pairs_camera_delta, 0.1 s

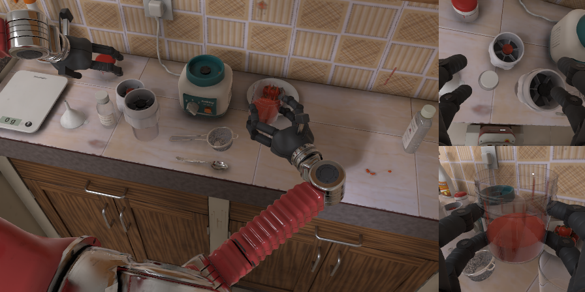R 108 -84 978, -45 -67 59, 89 -31 33, 62, tips 18 -35 146, 18 43 146, -18 41 146, -18 -33 145. L -285 -187 988, 25 6 97, 97 -1 -25, 92, tips 18 54 146, 18 -54 147, -18 -54 146, -18 54 147. Camera 1746, 0 -61 -79

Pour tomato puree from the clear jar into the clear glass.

R: position x=-1 y=+0 z=-2 rotation rx=-5.2 ry=-8.3 rz=+6.4 grip=-15 thumb thumb_x=+0 thumb_y=+37 thumb_z=-13 index index_x=+0 index_y=-55 index_z=-24 middle middle_x=+0 middle_y=-56 middle_z=-25 ring ring_x=+0 ring_y=+48 ring_z=-22 | L: position x=+0 y=+0 z=+0 grip=+1 thumb thumb_x=+0 thumb_y=+0 thumb_z=+0 index index_x=+0 index_y=+0 index_z=+0 middle middle_x=+0 middle_y=+0 middle_z=+0 ring ring_x=+0 ring_y=+0 ring_z=+0
